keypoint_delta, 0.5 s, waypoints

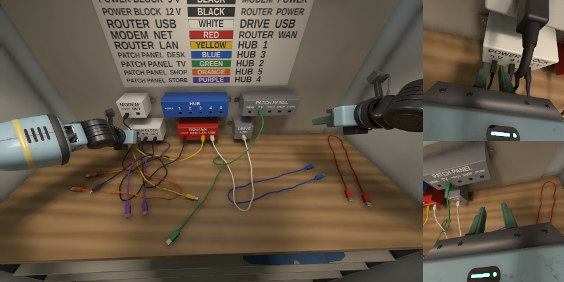R 351 258 402, -8 64 76, 100 1 10, 34. L -328 412 496, 0 70 72, 100 -1 0, 23. Base. Head 0 40. Camera 480, 0 64 76, 100 0 0

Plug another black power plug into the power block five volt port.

R500500500 L499452456505500498496501498 B500500500
